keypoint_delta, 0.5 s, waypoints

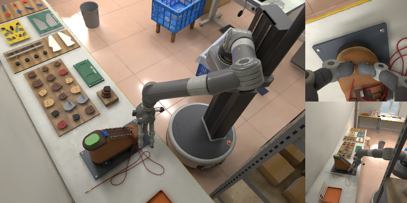R -14 1057 554, -18 97 -14, 29 -8 -95, 5, tips 0 -15 158, 30 117 163, 0 13 160, -30 116 164. Base. Camera 1128, 4 82 57, 100 -5 0

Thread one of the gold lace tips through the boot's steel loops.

R488497497500500504502499495t500500500i500506495m500500500r500508494
